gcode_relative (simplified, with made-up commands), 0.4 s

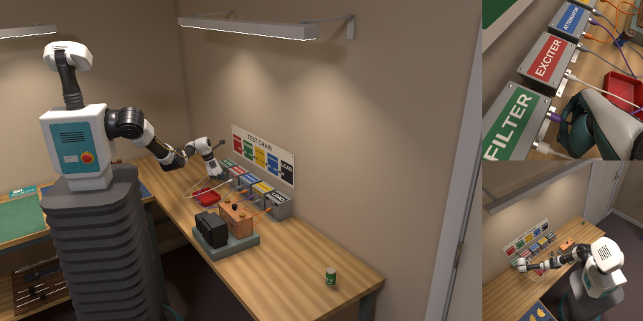R 510 -479 43, 53 -6 -84, -79 -39 -47, 0, tips 15 39 105, 19 54 108, 6 45 63, -10 42 56, -22 42 52. Base. Camera -1395 -556 997, 91 -2 -41, -5 -100 -6

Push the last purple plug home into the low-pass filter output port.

G91 G1 X-1.5 Y4.4 Z-1.0 A-0.5 B0.0 C0.7 S0.4
M100 (thumb) -1.1 -9.0 4.8
M100 (index) -2.1 11.7 5.0
M100 (middle) 0.0 -0.6 4.5
M100 (ring) 0.5 0.1 1.9
M100 (little) -0.2 0.3 1.8
M100 (base) 0.3 -0.4 0.0
